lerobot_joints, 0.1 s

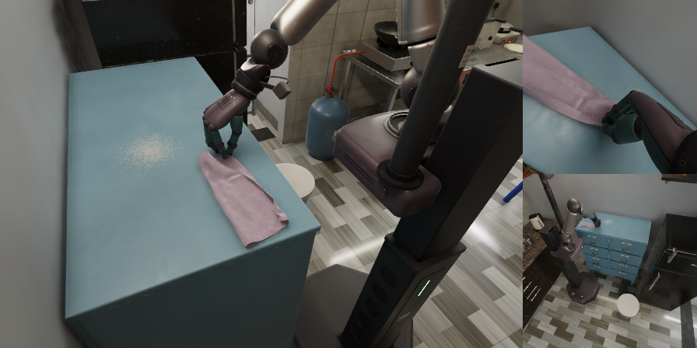R joints -25 27 50 117 -16 11 -15, 179 441 1142, 0 0 -100, -7 100 0, 0, tips 16 40 124, 22 52 126, 4 49 126, -12 48 122, -28 50 110. Torso joints 856. Camera -372 610 1575, 68 -32 -66, -41 -91 2
{"j1.pos": -24.7, "j2.pos": 26.8, "j3.pos": 49.7, "j4.pos": 117.3, "j5.pos": -15.8, "j6.pos": 11.2, "j7.pos": -14.6, "grip.pos": 0, "thumb_x.pos": 15.8, "thumb_y.pos": 39.6, "thumb_z.pos": 124.2, "index_x.pos": 22.1, "index_y.pos": 52.1, "index_z.pos": 126.2, "middle_x.pos": 4.2, "middle_y.pos": 48.9, "middle_z.pos": 125.5, "ring_x.pos": -12.4, "ring_y.pos": 48.2, "ring_z.pos": 122.0, "little_x.pos": -27.8, "little_y.pos": 49.7, "little_z.pos": 109.8, "t1.pos": 855.7}

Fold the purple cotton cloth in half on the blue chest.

{"j1.pos": -22.8, "j2.pos": 26.5, "j3.pos": 51.1, "j4.pos": 118.3, "j5.pos": -15.5, "j6.pos": 11.1, "j7.pos": -15.3, "grip.pos": 33, "thumb_x.pos": 14.8, "thumb_y.pos": 18.6, "thumb_z.pos": 124.2, "index_x.pos": 21.1, "index_y.pos": 73.1, "index_z.pos": 126.2, "middle_x.pos": 4.2, "middle_y.pos": 73.9, "middle_z.pos": 125.5, "ring_x.pos": -13.4, "ring_y.pos": 77.2, "ring_z.pos": 123.0, "little_x.pos": -28.8, "little_y.pos": 78.7, "little_z.pos": 109.8, "t1.pos": 855.7}
